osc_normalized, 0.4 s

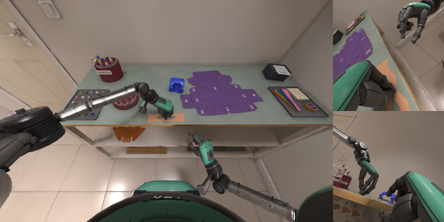R 356 -111 787, 76 55 -34, 42 -2 91, 18, tips 15 24 125, 15 70 125, 6 43 74, -10 40 66, -21 39 60. L 475 4 795, -1 -1 -100, 1 100 -1, 0, tips 12 -45 123, 21 -46 124, 4 -50 126, -12 -47 122, -27 -49 109. Base. Head 0 46. Camera 126 0 1303, 61 0 -79, 0 -100 0

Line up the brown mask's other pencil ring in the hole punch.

[0.011, 0.040, -0.007, -0.266, -0.208, 0.064, 0.63, 0.000, 0.000, 0.000, 0.000, 0.000, 0.000, 0.000, 0.000, 0.000, 0.000, 0.000, 0.000, 0.000, 0.000, 0.000, 0.005, 0.007, 0.002, 0.016, 0.009, 0.785, 1.00, 0.000, 0.000, 0.000, 0.000, 0.000, 0.000, 0.000, 0.000, 0.000, 0.000, 0.000, 0.000, 0.000, 0.000, 0.000, 0.000, 0.000, 0.000, 0.000, 0.000]
